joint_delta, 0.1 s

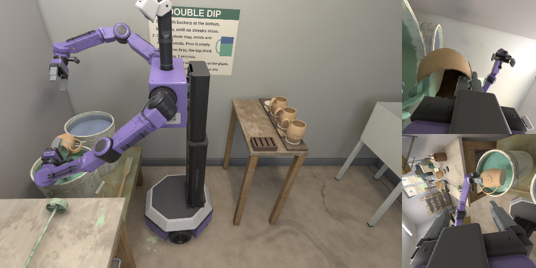R joints 129 22 33 70 39 -77 19, 605 -73 1113, -3 82 -57, 2 -57 -82, 94. L joints 55 21 109 30 27 -105 6, 609 109 883, 3 -98 21, -1 21 98, 11. Torso joints 735. Base. Camera 39 1076 1629, -13 -79 -60, -99 13 5

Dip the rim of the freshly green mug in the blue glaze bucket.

R504501499504499503500501 L481486566507516470522489
